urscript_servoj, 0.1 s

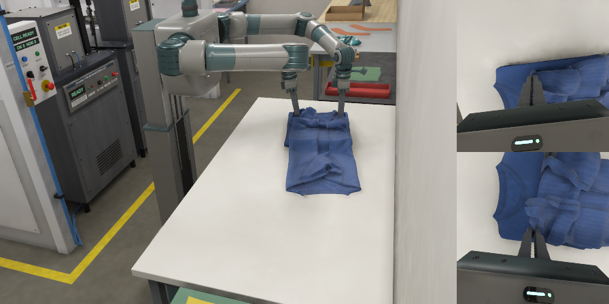R joints 87 -16 -107 95 -105 77 106, 435 227 902, 18 2 -98, 16 -99 1, 8. L joints 83 41 -98 95 -97 78 -115, 630 246 903, 0 0 -100, 16 -99 0, 3. Torso joints 771. Base. Camera 739 -1524 1687, -31 82 -49, 95 31 -7
servoj([1.5156, -0.2784, -1.8732, 1.6531, -1.8394, 1.3431, 1.8420]) # right
rq_move(240) # right
servoj([1.4409, 0.7140, -1.7022, 1.6616, -1.6973, 1.3648, -2.0131]) # left
rq_move(248) # left
set_torso([0.771])
set_base([0.000, 0.000, 0.0000])

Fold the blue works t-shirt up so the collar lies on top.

servoj([1.5009, -0.3306, -1.8704, 1.5840, -1.8356, 1.3445, 1.8260]) # right
rq_move(243) # right
servoj([1.4353, 0.7581, -1.7037, 1.6693, -1.7005, 1.3569, -2.0476]) # left
rq_move(243) # left
set_base([0.000, 0.000, -0.0001])
